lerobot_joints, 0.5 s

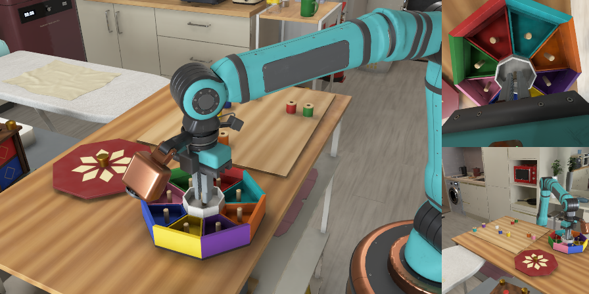R joints -43 12 86 0 82 -31, 592 488 55, 0 0 -100, -96 27 0, 9. Base. Camera 288 1107 579, 34 -79 -52, -93 -38 -2
{"j1.pos": -42.6, "j2.pos": 12.1, "j3.pos": 85.8, "j4.pos": 0.0, "j5.pos": 81.9, "j6.pos": -31.4, "grip.pos": 8, "forward.pos": 0.0, "left.pos": 0.0, "turn_left.pos": 0.0}

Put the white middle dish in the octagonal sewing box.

{"j1.pos": -42.7, "j2.pos": 12.3, "j3.pos": 87.4, "j4.pos": 0.0, "j5.pos": 80.1, "j6.pos": -31.4, "grip.pos": 18, "forward.pos": -0.2, "left.pos": -0.2, "turn_left.pos": 0.0}
